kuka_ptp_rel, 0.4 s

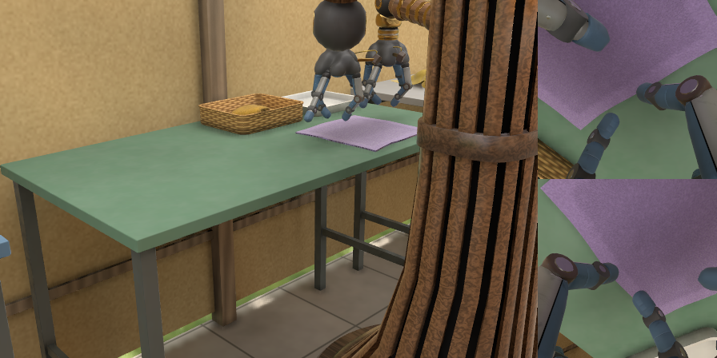R joints 23 -11 -5 109 -1 -97 -31, 434 -352 76, 0 0 -100, 98 21 0, 31, tips 0 -28 177, 144 0 159, 0 23 176, -143 0 160. L joints -34 7 -15 90 1 -97 60, 428 -127 76, 0 1 -100, -98 -20 0, 36, tips 0 28 179, 145 0 158, 0 -28 179, -145 0 159. Torso joints 612. Base. Camera -675 1120 459, 70 -63 -33, -67 -74 -2

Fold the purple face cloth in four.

R: GRIP(36.9)
R: SET_thumb({thumb_x 0.0, thumb_y -6.8, thumb_z 4.2})
R: SET_index({index_x 3.7, index_y 0.0, index_z -3.8})
R: SET_middle({middle_x 0.0, middle_y 14.3, middle_z 6.2})
R: SET_ring({ring_x -0.9, ring_y -0.3, ring_z -0.6})
L: PTP_REL {A1 -0.09, A2 0.17, A3 -0.08, A4 -0.28, A5 0.05, A6 0.12, A7 0.16}
L: GRIP(36.2)
